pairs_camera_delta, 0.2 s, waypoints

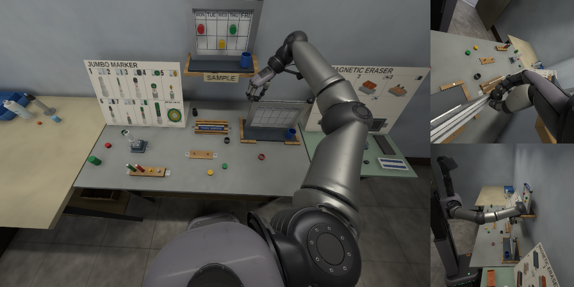R 165 -187 584, 0 51 86, -94 28 -17, 21, tips 13 22 105, 20 56 106, 5 55 106, -8 34 55. Base. Head -12 59. Camera 1411, 0 -51 -86

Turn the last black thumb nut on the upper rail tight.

position x=+0 y=+1 z=-1 rotation rx=-0.1 ry=-1.4 rz=-2.5 grip=-15 thumb thumb_x=+0 thumb_y=+1 thumb_z=+0 index index_x=+0 index_y=-1 index_z=+0 middle middle_x=+0 middle_y=-6 middle_z=+0 ring ring_x=+0 ring_y=+0 ring_z=-1 | base forward=+0 left=+0 turn_left=+0.0
